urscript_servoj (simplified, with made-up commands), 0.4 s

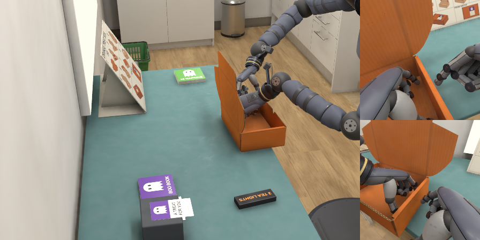R joints 44 62 -73 101 97 -20 7, 495 -179 51, -12 58 -81, 95 31 8, 57, tips 15 -2 124, 15 96 126, 6 44 74, -10 40 67, -21 39 59. L joints 28 2 -54 88 0 -65 72, 531 -116 23, 5 -42 -90, -100 -8 -2, 51, tips 16 -2 124, 15 -92 125, 6 -43 75, -10 -40 66, -21 -39 60. Torso joints 746. Base. Camera 875 1506 952, -5 -87 -50, -100 8 -4
right: servoj([0.7600, 1.0832, -1.2787, 1.7615, 1.6911, -0.3526, 0.1247])
right: rq_move(103)
right: set_thumb([0.015, -0.002, 0.124])
right: set_index([0.015, 0.096, 0.126])
right: set_middle([0.006, 0.044, 0.074])
right: set_ring([-0.010, 0.040, 0.067])
right: set_little([-0.021, 0.039, 0.059])
left: servoj([0.4936, 0.0347, -0.9429, 1.5337, 0.0024, -1.1301, 1.2525])
left: rq_move(119)
left: set_thumb([0.016, -0.002, 0.124])
left: set_index([0.015, -0.092, 0.125])
left: set_middle([0.006, -0.043, 0.075])
left: set_ring([-0.010, -0.040, 0.066])
left: set_little([-0.021, -0.039, 0.060])
set_torso([0.746])
set_base([0.000, 0.000, 0.0000])

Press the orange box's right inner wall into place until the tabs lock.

right: servoj([0.7701, 1.1017, -1.2763, 1.7846, 1.6808, -0.3609, 0.1470])
right: set_thumb([0.015, -0.003, 0.124])
right: set_middle([0.006, 0.044, 0.075])
left: servoj([0.4768, 0.0915, -0.9244, 1.6110, 0.0305, -1.1509, 1.2344])
left: set_thumb([0.016, -0.001, 0.124])
